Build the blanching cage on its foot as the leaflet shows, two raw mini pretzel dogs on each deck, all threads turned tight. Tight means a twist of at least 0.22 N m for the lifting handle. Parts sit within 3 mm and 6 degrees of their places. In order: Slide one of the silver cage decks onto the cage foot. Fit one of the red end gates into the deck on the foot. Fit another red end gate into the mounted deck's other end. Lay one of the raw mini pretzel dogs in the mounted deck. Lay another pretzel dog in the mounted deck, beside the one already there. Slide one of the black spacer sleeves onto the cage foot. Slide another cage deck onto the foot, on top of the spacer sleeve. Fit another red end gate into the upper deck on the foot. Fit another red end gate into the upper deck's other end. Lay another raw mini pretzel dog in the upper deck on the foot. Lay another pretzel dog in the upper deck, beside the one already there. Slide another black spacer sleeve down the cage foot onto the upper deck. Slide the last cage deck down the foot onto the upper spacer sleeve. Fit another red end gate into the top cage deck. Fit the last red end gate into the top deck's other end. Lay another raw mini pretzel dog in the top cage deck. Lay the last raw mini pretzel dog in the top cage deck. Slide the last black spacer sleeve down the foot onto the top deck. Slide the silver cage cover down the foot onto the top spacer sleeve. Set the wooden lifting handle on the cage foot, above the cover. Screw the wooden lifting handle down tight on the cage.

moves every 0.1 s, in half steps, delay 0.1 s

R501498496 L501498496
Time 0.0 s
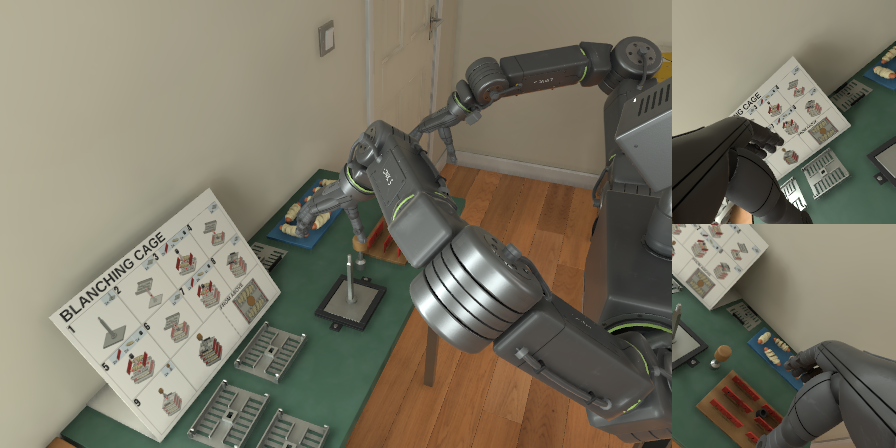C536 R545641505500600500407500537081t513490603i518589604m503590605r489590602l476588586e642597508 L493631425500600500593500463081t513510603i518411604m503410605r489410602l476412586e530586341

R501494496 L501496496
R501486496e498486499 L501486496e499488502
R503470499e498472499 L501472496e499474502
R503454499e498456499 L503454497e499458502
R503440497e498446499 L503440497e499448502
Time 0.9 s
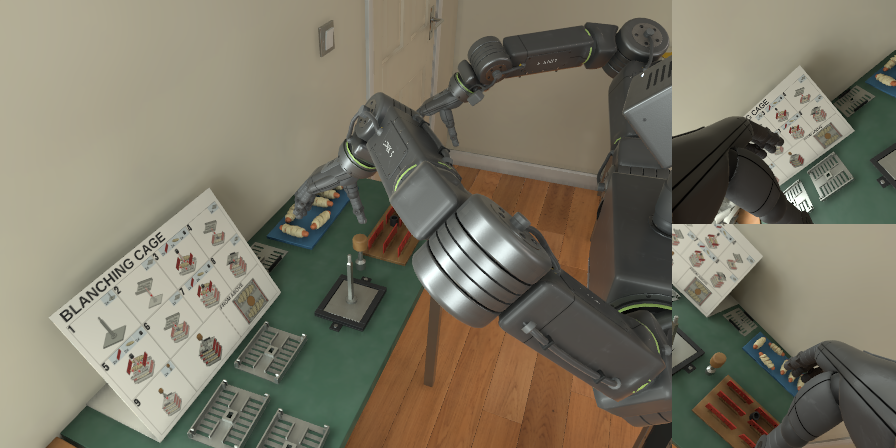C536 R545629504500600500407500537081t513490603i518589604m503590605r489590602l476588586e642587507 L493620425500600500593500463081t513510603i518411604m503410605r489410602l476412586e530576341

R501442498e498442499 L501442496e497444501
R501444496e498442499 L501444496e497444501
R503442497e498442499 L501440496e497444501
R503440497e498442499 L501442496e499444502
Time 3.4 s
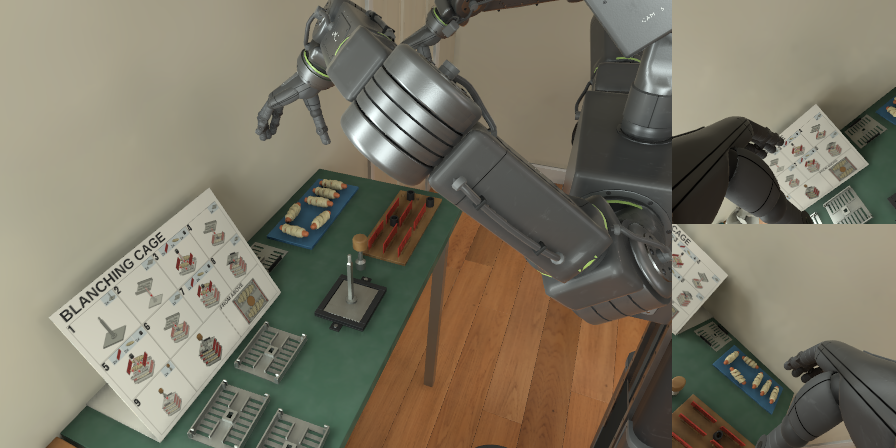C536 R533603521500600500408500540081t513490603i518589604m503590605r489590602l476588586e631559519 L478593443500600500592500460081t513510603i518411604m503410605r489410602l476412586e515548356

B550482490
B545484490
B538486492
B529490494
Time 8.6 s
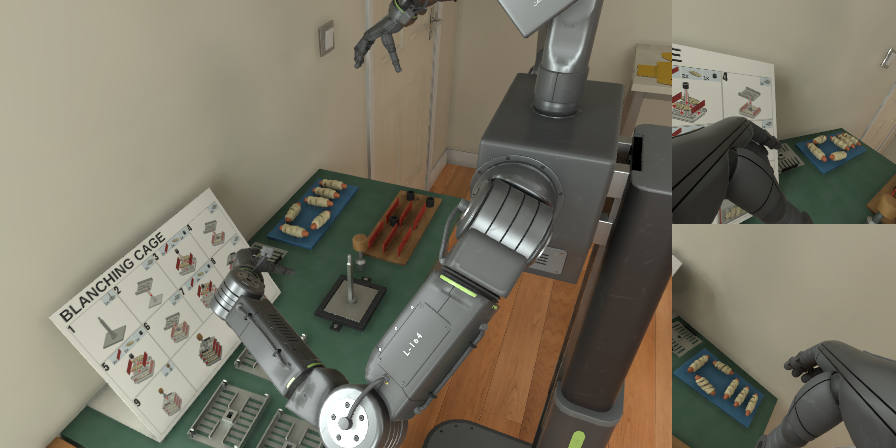C536 R518602543500600500410500543081t513490603i518589604m503590605r489590602l476588586e615559539 L459668444552554566577503437060t513511603i513412604m505463562r492466556l482467550e503651348

L497618308477466512500e613500411
L507606309472470514500e605486416
L513592311468476515500e595474421
L519576319466480514500e586464429
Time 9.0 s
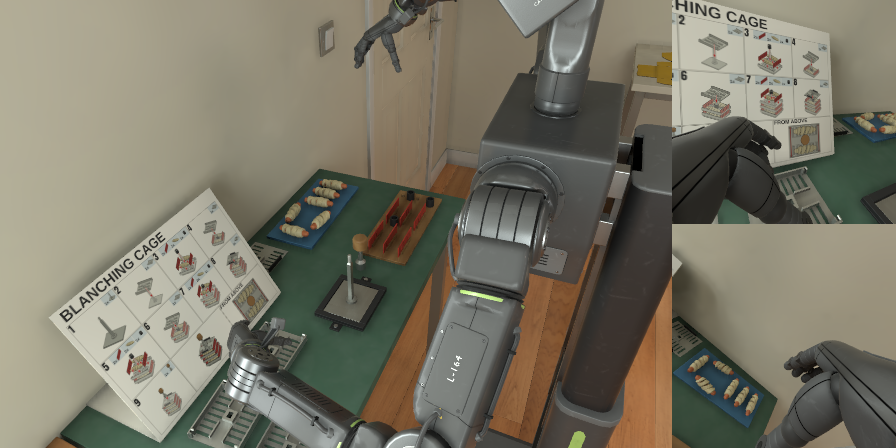C536 R518602543500600500410500543081t513490603i518589604m503590605r489590602l476588586e614559539 L457687414535565568588502452060t513511603i513412604m505463562r492466556l482467550e521652333

L522560328466484514500
L524546342466488514500
L525536357467492512500
L522526373469494511500
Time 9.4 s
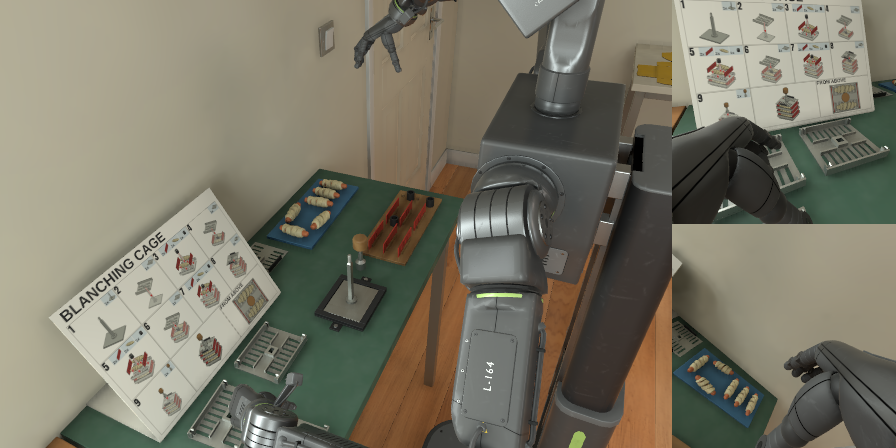C536 R518602543500600500410500543081t513490603i518589604m503590605r489590602l476588586e614559539 L460697387524578558592501460060t513511603i513412604m505463562r492466556l482467550e534646323

L521518389472496510500e537456464
L518510405474498508500e529456468
L516506423479500508500e521460473
L513502439484500505500e515468480
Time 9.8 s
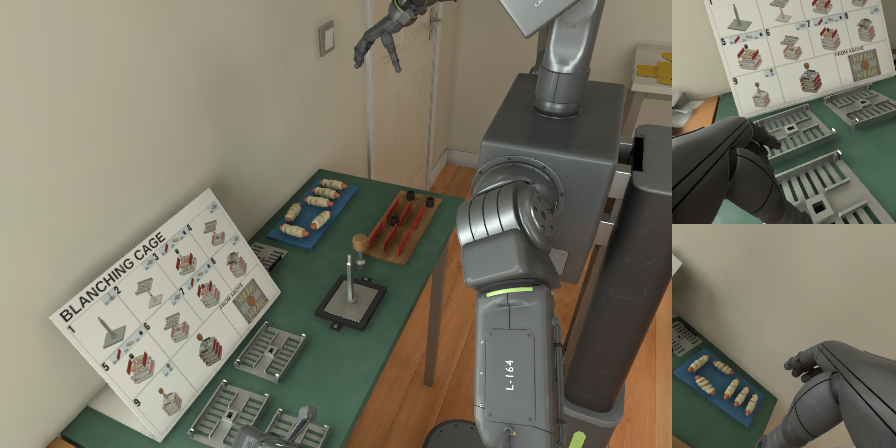C536 R518602543500600500410500543081t513490603i518589604m503590605r489590602l476588586e614559539 L463700370518587546593501462060t513511603i513412604m505463562r492466556l482467550e542640317

L510502457488502505500
L507500473491500503500
hold
hold
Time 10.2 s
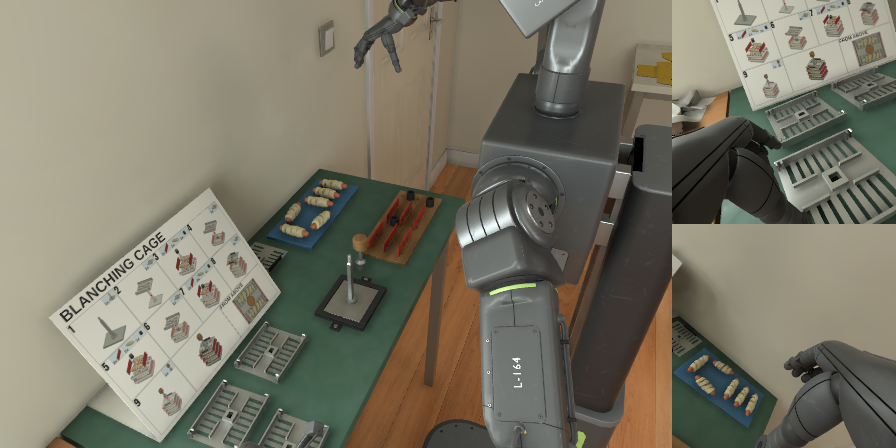C536 R518602542500600500410500543081t513490603i518589604m503590605r489590602l476588586e614559539 L464701363516590540592500462060t513511603i513412604m505463562r492466556l482467550e544636314

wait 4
L503498499
hold
hold
L504498501
hold
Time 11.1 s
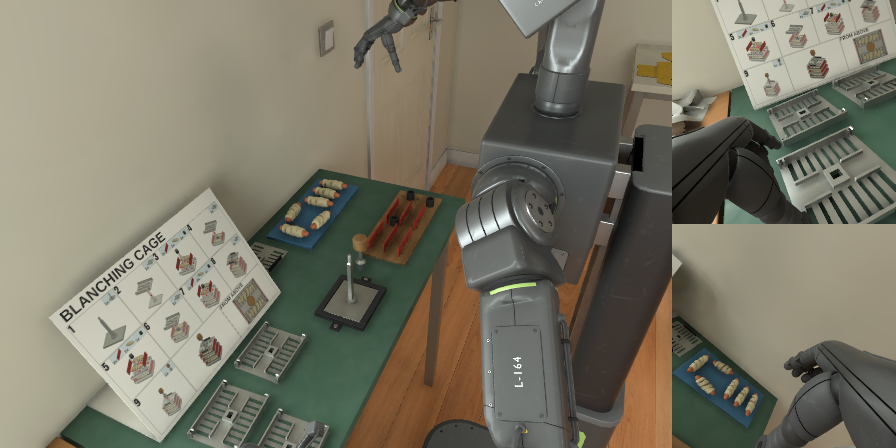C536 R518602543500600500410500543081t513490603i518589604m503590605r489590602l476588586e614559539 L464700362516591539592500462060t513511603i513412604m505463562r492466556l482467550e544635314

hold
hold
Li500501500
L503502503t500494501i500506501
L505506510t500491499i500511494
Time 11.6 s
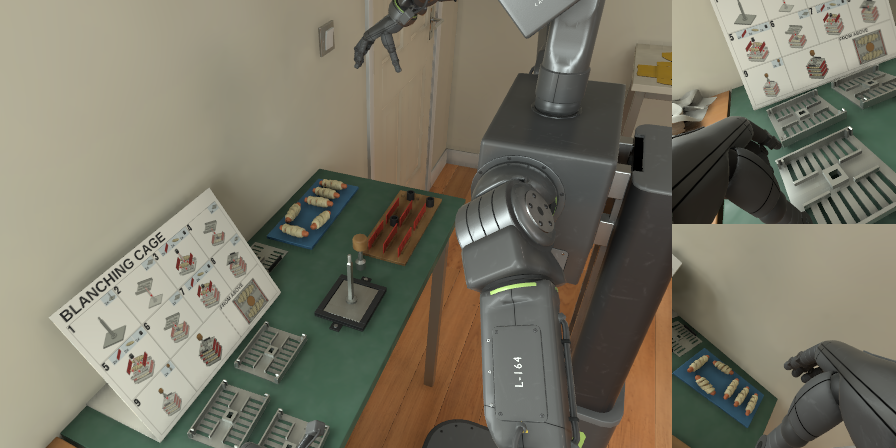C536 R518602543500600500410500543081t513490603i518589604m503590605r489590602l476588586e614559539 L464700362516591539592500462060t513511603i513413605m505463562r492466556l482467550e544635314

L508508515t500488495i500510491
L509510518t500487488i500507488
L509512518t500489488i500507490
L509512518t501489491i501510494
